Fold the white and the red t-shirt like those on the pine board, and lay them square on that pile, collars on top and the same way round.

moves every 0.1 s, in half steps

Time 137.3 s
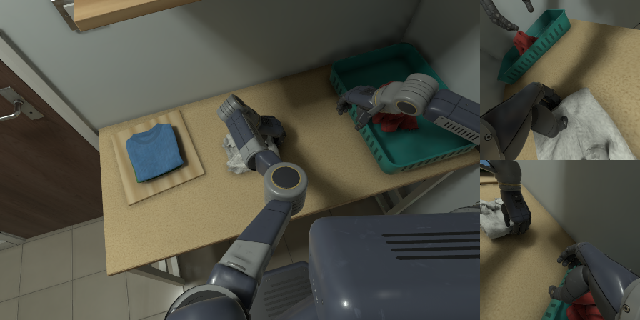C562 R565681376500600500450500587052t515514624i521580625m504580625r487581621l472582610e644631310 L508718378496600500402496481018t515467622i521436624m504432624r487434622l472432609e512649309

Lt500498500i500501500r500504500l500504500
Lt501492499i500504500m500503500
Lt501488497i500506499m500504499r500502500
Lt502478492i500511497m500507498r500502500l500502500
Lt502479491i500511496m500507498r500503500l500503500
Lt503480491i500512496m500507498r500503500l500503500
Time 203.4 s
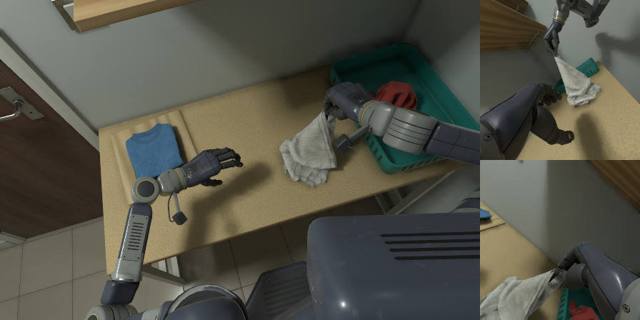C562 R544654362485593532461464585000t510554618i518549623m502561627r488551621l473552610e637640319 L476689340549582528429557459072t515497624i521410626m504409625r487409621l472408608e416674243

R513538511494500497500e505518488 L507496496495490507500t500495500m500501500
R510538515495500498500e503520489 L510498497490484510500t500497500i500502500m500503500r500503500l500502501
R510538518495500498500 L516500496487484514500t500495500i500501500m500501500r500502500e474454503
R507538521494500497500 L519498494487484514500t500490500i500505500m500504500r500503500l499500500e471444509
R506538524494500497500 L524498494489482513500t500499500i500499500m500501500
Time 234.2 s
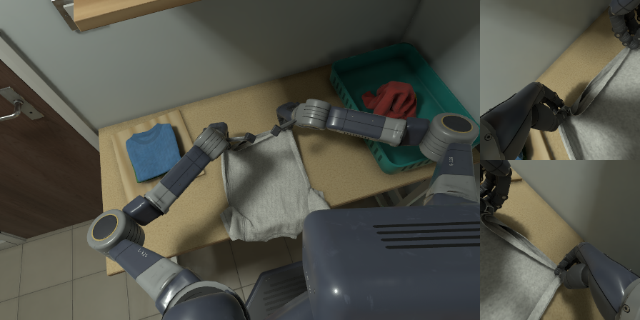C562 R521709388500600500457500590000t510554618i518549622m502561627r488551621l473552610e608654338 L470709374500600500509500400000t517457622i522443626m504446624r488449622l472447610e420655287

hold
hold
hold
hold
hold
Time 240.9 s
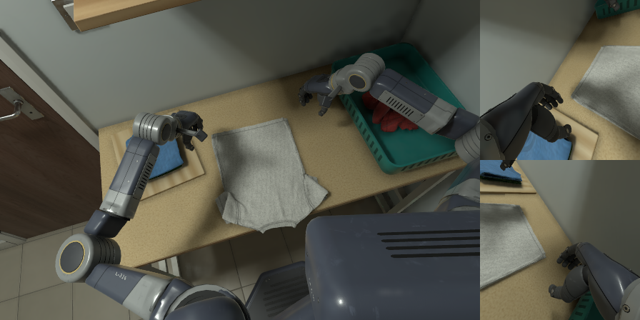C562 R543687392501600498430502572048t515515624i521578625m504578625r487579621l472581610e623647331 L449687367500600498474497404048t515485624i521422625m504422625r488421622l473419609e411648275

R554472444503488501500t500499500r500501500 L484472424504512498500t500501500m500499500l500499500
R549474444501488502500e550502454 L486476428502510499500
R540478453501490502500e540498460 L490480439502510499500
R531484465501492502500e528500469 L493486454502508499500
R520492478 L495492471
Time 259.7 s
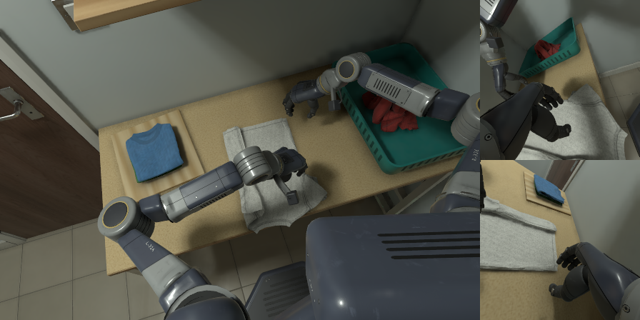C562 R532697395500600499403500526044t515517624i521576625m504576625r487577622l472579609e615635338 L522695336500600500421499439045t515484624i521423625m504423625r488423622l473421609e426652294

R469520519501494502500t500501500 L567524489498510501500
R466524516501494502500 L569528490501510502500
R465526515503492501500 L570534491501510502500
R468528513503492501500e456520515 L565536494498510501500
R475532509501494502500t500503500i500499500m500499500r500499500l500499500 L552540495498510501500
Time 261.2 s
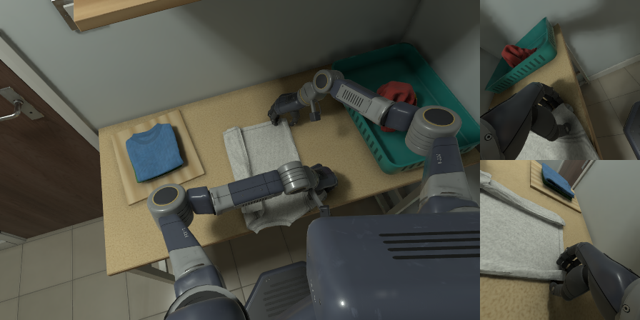C562 R521718400498600500401498517037t515522624i521574625m504575625r487571622l472573609e598650342 L544718334497600498413497451039t515479624i521425625m504424625r488428622l473426609e446662305

Rt503530491i500485497m500492498r500498500l500498500 Lt501481496i500511498m500506499r500503500l500503500
Rt502526491i499484496m500490498r500497500l500497500 L498500496t501487497r500503500l500503500
R501500497t502521492i499485496m501490498r500496500l501496500 L498498496t501487497i500508499m500506500r500504500l500504500
Ri500490498m501492499r500494500l501494500 Lt501491498i500506499m500505499r500504500l500504500
Rt500505499i500493499r500494500l500494500 L496498497i500506499m500505499r500504500l500504500
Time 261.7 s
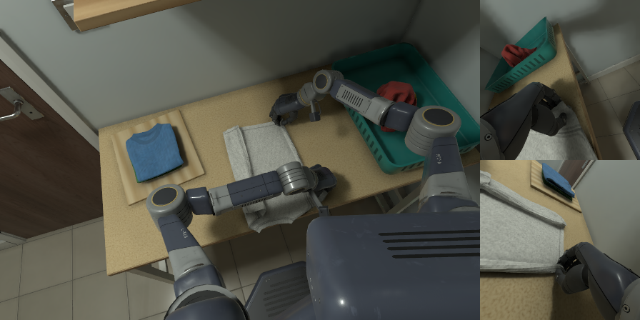C562 R521719400498600500401498517000t517548617i521560623m505563623r487566622l473568609e598650342 L543718333497600498413497451009t517460620i521437623m504433624r488433622l473431609e445663305

Rm500496500r500494500l500494500 Lt500494498i500505499m500505499r500505500l500505500
Rt500502501i500494499r500495500l500495500 Lt500496499i500504500
Ri500493498r500496500l500496500 L498500496t500495499i500504500m500503500r500503500l500504500
Rt500501500i500494498m500497500 Lt500495499i500504499m500503500r500503500l500503500
Rt500507498i499491498m500496500r500498500l500498500 L498498496t500495498i499505499m500503500r500503500l500503500
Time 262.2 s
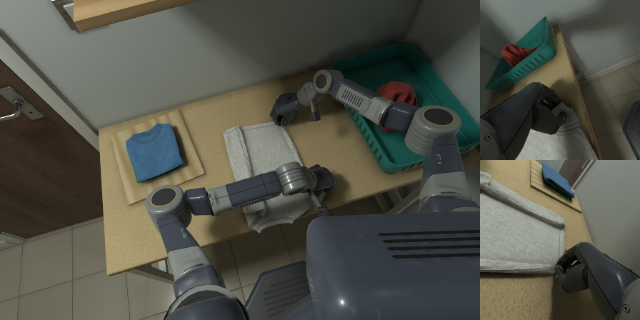C562 R521718400498600500401498517000t517546619i521560624m504561623r487559622l472561609e598650342 L543718333497600498413497451003t517457620i521440623m504438624r488438622l473437609e445663304

Rt500506498r500498500l500498500 L498498496t500494498i499506499m500504500r500503500l500503500
Rt502515493i499486495m500494498 L496500497
Rt502517492i500486495m500493498r500498500l500498500 L496500497t500493498i500506499r500502500l500502500
Rt502520490i500484493m500492497r500498500l500498500 Lt500492497i500507498m500503499r500503500l500502500
Rt503520489i500483493 L498500496l500502500
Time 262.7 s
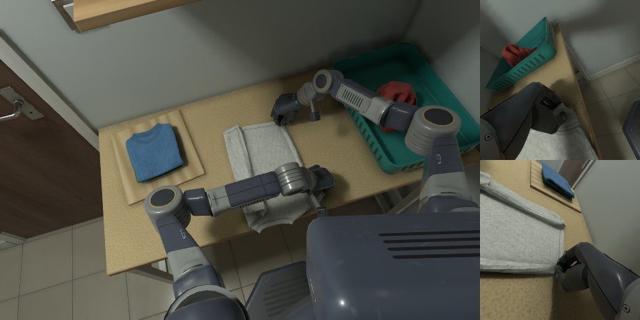C562 R521718400498600500401498517000t517547620i521560625m504559624r487556622l472558609e598650342 L542718333497600498413497451002t516457621i521441624m504440624r488442622l472440609e444663304

Rt502521489i499482493m500492497r500498500l500498500 Lt500491497i500508498m500504500l500502500
L496500497
Lm501503499r500501500
Rt503521488i499481492m501491496r500499500l500499500 L498500496t501489496i500509497m501504498r500502500l500502500
Rt503522488r500499500
Lm500504499r500502500
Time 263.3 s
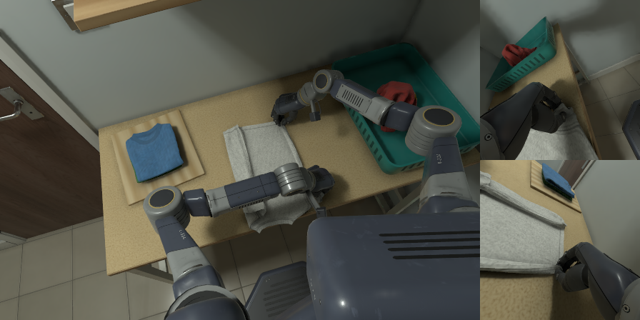C562 R521718400498600500401498516000t516547620i520560625m504558624r487554622l472556609e598650342 L542718333497600498413497451001t517457622i521441625m504441624r488444622l472443609e444663304

Ri500480492
Li499510497
hold
Rm500491496r500499500l500499500 Lt500488496r500501500l500501500
Lm500505498
hold
L499496498i499511496r500502500l500501500
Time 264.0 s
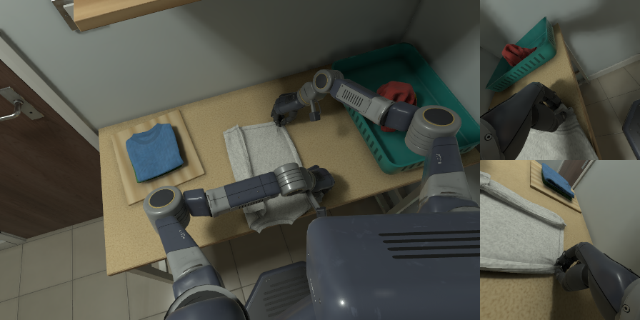C562 R521718400498600500401498517000t517548620i523559625m504558624r487553622l472555609e598650342 L542718333497600498413497451000t517457622i521441625m504442625r488446622l473444609e444663304

R498496496 L496492497504500498500t500487495
R498492496499500498500m500491496 L495486496503500494500
R496486497500500496500 L494478497504500491500
R494482497 L491474496506500490500m501505498e474496487
R490480494500500496500e489482506 L487472493508500489500i500512496l500501500
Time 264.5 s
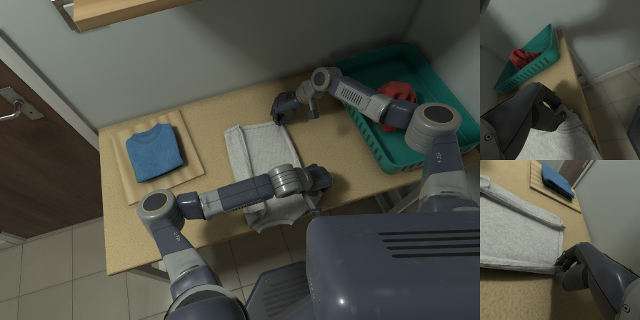C562 R520716400500600500401500516000t517548620i524559625m504557624r487553622l472555609e597648343 L540714332503600502413504451000t516457622i520441625m504442625r487447622l472445609e439663301

R490480494500500496500m501491497e488478507 L487474493508500486500
R488480495500500496500 L485478492508500485500m500506498
R485482494499500494500i496481492 L480480493508502486500
R481484494499498494500t502522488r500499500l501499500 L477482492508504486500
R477484495499498494500 L475484491508504485500r500501499
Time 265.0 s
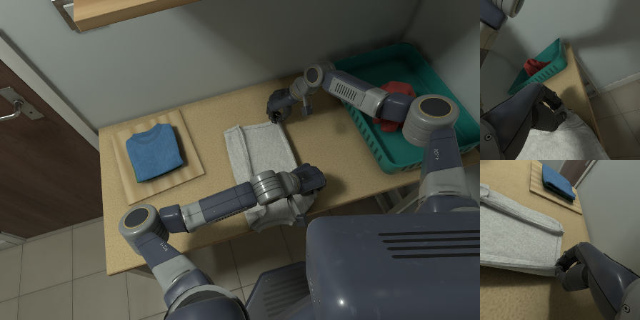C562 R517711399505600499401505516000t516548620i521559625m504556625r487553622l472555609e593643345 L536708331517598509414519453000t517457623i521442626m504443625r487447622l472446609e430665292

R476482493501498493500i499480492 L472484490508504485500
R473484492500498491500 L469488489506504485500i499512496
R470488491498498492500 L467490490508502486500t501486494
R471490493499498494500m500491496r500499500l500499500 L469494489508504486500
R473494492500498496500t502523488 L471498488507504487500
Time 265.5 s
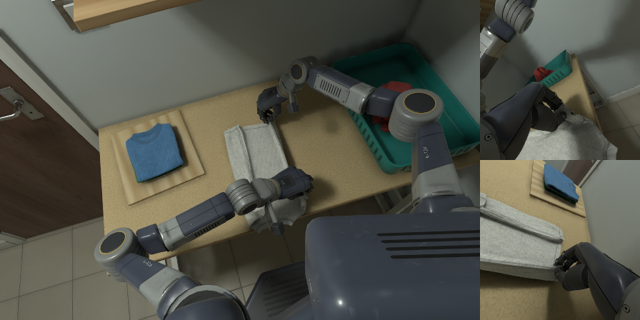C562 R509708398513599498402513514000t517549620i525558625m504556625r487552622l473554609e584640346 L528704329531594516416535458000t517457623i521442626m504443625r487448621l473446609e419664279

R475500491499498494500t502523487 L474500489505504488500l500501500
R476502493501498493500i494480492e459494500 L476504490505504488500e473470476
R474504494502498495500m501491496r500499500l500499500e459496500 L474510494505502488500e479484470
R476508493500498496500i496479491e458502498 L474514494505500488500e489522451
R475512491499498494500t505523487i502477490 L476516493505500488500e501558431
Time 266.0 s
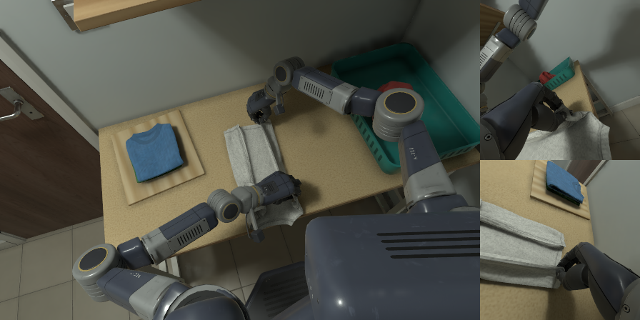C562 R502709396518598498402518511000t513549620i517560626m503555625r487551622l473553609e574639346 L521706328542588520421547461000t517457623i521442626m504443625r487448621l473447609e413661268

R475514491499498494500 L477518492506502490500e516576421
R476516493500498496500 L477520492506504490500e523572426
R480518493500498496500 L480520493504504491500
R485516494500498496500 L486516496505502493500
R488510495 L492512498504502495500
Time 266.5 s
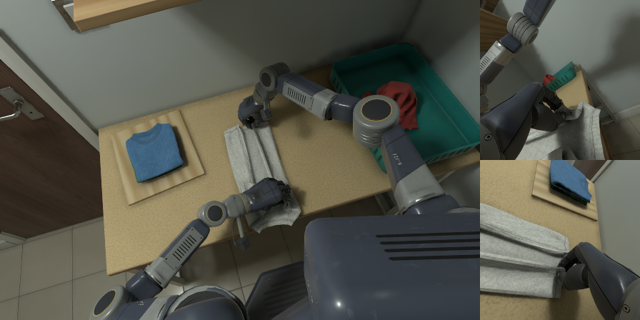C562 R496713395523597497403523510000t513549620i516560626m503555625r487550622l473552609e563641344 L515711326551583523425555465000t517457623i521442626m504443625r487448621l473447609e418679249

R493506495502500499500 L495508496
L498504496500500500500
Rm502490495
hold
L502498499
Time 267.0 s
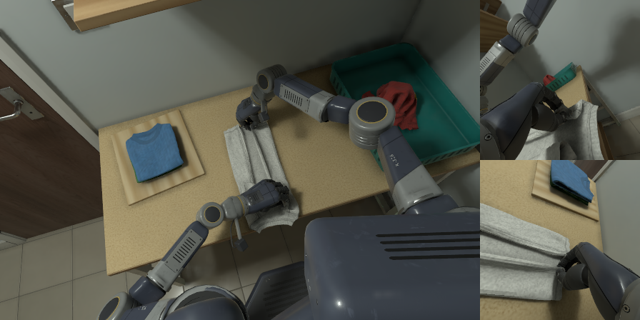C562 R494715395524597498403524509000t514549620i517560626m503555625r487550622l473552609e562642344 L514712326552582524425557466000t517457623i521442626m504443625r487448621l473447609e420680247

hold
hold
R504498498 L502498499
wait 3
L502500499
hold
Rt505520489i503478491m501491496 Lt500488495i500511496l500499500
Rt503508497i503485495m501495498r500503500l500503500 Lt499495499i500507498m500503499r500498500l500497500
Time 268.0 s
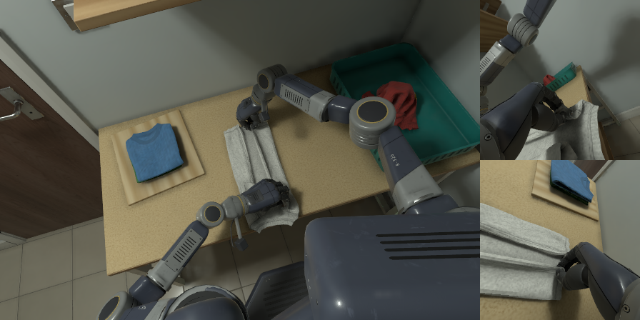C562 R495714395524597498403524509000t515549620i518560626m504556625r487550622l473552609e562642344 L514712326552582524425557466000t517457623i521442626m504443625r487448621l473447609e420680248

Rt501493502i502494498m501500499r500506500l500506500 Lt499504501i500503499m500501500r500495500l500494500
Rt499487504i500498499m500503500r500507500 Lt498506502i500501500m501500500r500494500l500494500
Rt498485504i500497499l500505500 Lt498506502
Rt499488503 Lt499505501
Ri500502500m500503500r500504500l500504500 L501498497t499505500i500498500m500497500r500497500l500497500
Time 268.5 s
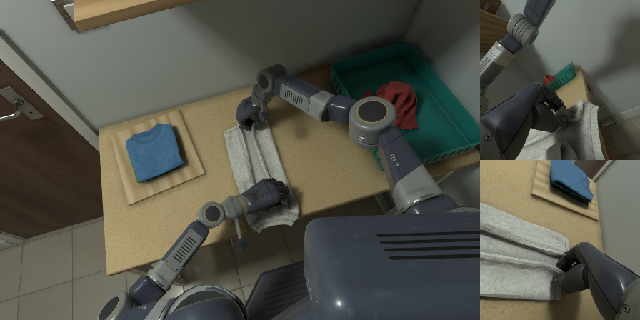C562 R495714395524597498403524510007t515535624i521557625m504558625r487558622l473559609e562642344 L514712326552582524425557466007t515464625i521443626m505443625r487442621l473440609e420680247

R501498497t500498500r500503500 Lt500503500
R499498498t500498500i500505500m500505500r500505500l500505500 L499498498t500504500i500495500m499495500r500495500l500495500
R496498497 L498498496
Rt500495500i500506500m500505500r500505500l500505500 L498498496t500504500i500494500m500495500r500495500l500495500
R499498498t500496500 L498496496
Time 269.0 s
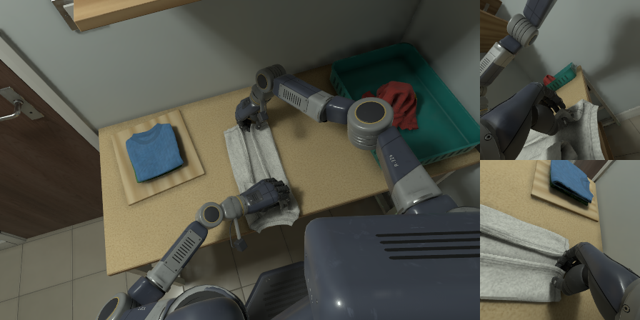C562 R494714395524597498403524509017t515531625i521562625m504563625r487563622l473565609e561642344 L514712326552582524425557466017t515469625i521437626m504437625r487436621l473435609e419680247

R497498499t500494500i500506500m500505500r500505500l500505500 L496496497t500505500i500495500m500495500r500495500l500495500
R495498498l500504500 L495496496
R494498497t500495500i500505500m500505500r500505500l500506500 L495496496t501506500i500495500m500495500r500495500l500495500
R495496498l500504500 L495494496
R490488499t500495500i500505500m500505500r500505500l500505500 L493486495t500505500i500495500m500495500r500495500l500495500
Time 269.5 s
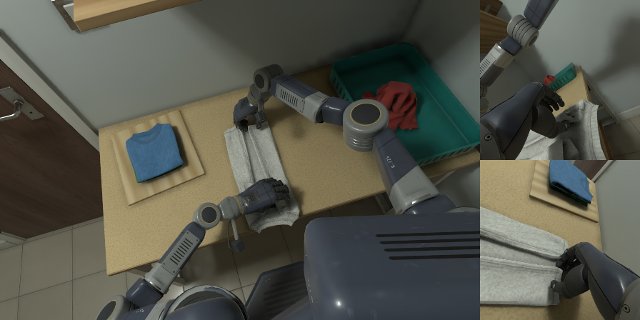C562 R492714395524597498403524510031t515524625i521570625m504570625r487570622l473573609e559642343 L512711325552582524425557466031t515476625i521430626m504430625r487430621l473428609e419679245

R482476496m500504500r500504500 L489476492i500496500m500496500l500496500
R479468495t500494500i500505500m500506500r500506500l500505500 L484468491t500505500i500495500m500494500r500495500l500494500
R483464498m500504500r500504500 L481466490m500496500
R490466499501504502500 L482468492498496501500e478468494
R498470496502510504500 L480472497492486507500e468448504
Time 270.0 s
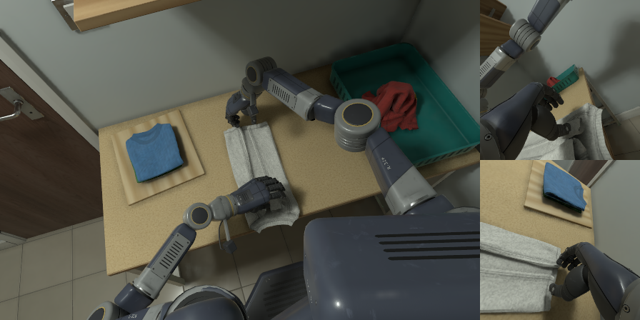C562 R487706395523597498403524511043t514518625i521576625m504576625r487577622l472578609e554639342 L507703323552582524426557465042t515482625i521425626m504424625r487424621l473421609e415674242

R507474496503516505500 L480478502488480511500e462432514
R510476497503518505500 L482478505488478511500e462416526
R511478496501518506500 L478478510490478510500e465404533
R511478496501518506500 L475480516490478510500e472390545
R516478496503518505500 L475480521487478509500e481372558
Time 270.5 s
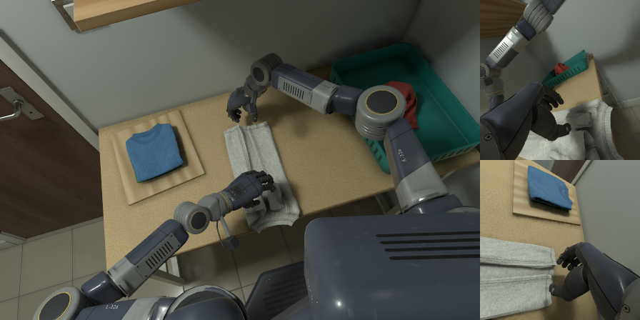C562 R488700394518598496406519527044t514517625i521576625m504576625r487577622l472578609e565633345 L499697326538590524430544444043t515482625i521424626m504424625r487424621l473421609e405648250

R518478495504518507500 L475478525487478509500
R520478496504518507500 L473478530487480509500e505406543
R525478496503516505500e535472501 L471480534487478509500e503472514
R526480493501516506500e538472500 L465482540488476511500
R526480493503518505500 L462482543488478511500
